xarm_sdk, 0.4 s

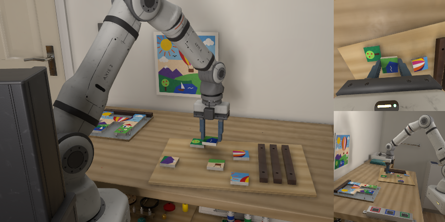R 459 -354 54, 0 0 -100, -27 -96 0, 47. Base. Camera -669 -313 561, 94 9 -34, 8 -100 -4
arm.set_servo_cartesian([459.4, -354.2, 54.3, -179.9, 0.2, -15.5])
arm.set_gripper_position(363)
base.move(0.0, 0.0, 0.0)

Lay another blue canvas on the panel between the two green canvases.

arm.set_servo_cartesian([499.6, -251.0, 63.4, -180.2, 0.1, -40.1])
arm.set_gripper_position(320)
